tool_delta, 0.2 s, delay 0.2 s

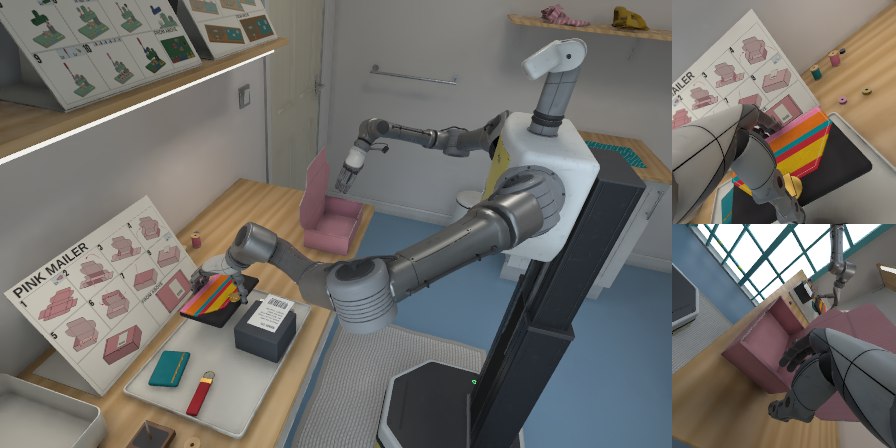R 93 733 1392, -30 95 8, -29 -1 -96, 56, tips 13 15 134, 25 87 135, 6 87 135, -11 87 131. L -245 754 790, -1 100 0, 96 1 -30, 104, tips 8 16 130, 25 -114 134, 6 -113 135, -11 -114 131. Base. Camera 851, 4 55 83, 100 -7 0

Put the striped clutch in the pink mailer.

R500500500500500500499t500500500i500500500m500500500r500500500 L522514478501500500495t498479503i499519505m500514501r500505501 B500500500
